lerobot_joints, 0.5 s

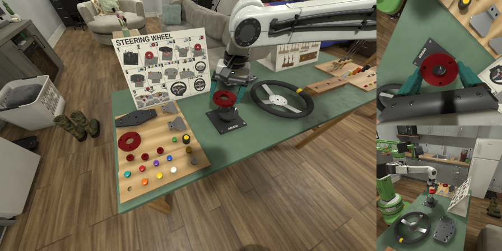R joints 62 103 -93 116 100 -82 93, 809 -107 137, 0 0 -100, 65 76 0, 85. Torso joints 377. Base. Camera 512 166 436, 58 -24 -78, -39 -92 0
{"j1.pos": 62.5, "j2.pos": 103.1, "j3.pos": -93.3, "j4.pos": 116.2, "j5.pos": 100.4, "j6.pos": -81.7, "j7.pos": 93.4, "grip.pos": 90, "t1.pos": 376.6, "forward.pos": 0.0, "left.pos": 0.0, "turn_left.pos": 0.0}

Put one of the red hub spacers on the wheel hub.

{"j1.pos": 66.0, "j2.pos": 102.8, "j3.pos": -95.4, "j4.pos": 114.8, "j5.pos": 99.7, "j6.pos": -80.0, "j7.pos": 106.8, "grip.pos": 80, "t1.pos": 377.2, "forward.pos": 0.2, "left.pos": -0.2, "turn_left.pos": 0.0}
